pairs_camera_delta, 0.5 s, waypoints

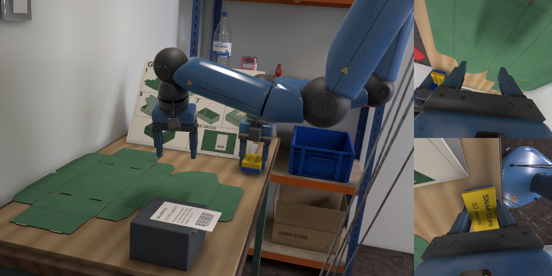R 135 73 1201, -8 96 28, 97 14 -21, 54. L -73 31 985, 1 82 57, -99 -5 9, 72. Base. Camera 437, 7 -96 -28

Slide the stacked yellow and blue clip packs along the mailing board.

R: position x=+2 y=+2 z=+16 rotation rx=+0.2 ry=+0.3 rz=-0.2 grip=+15 | L: position x=-1 y=-7 z=+44 rotation rx=+1.6 ry=+7.6 rz=+3.5 | base forward=+0 left=+0 turn_left=+0.0
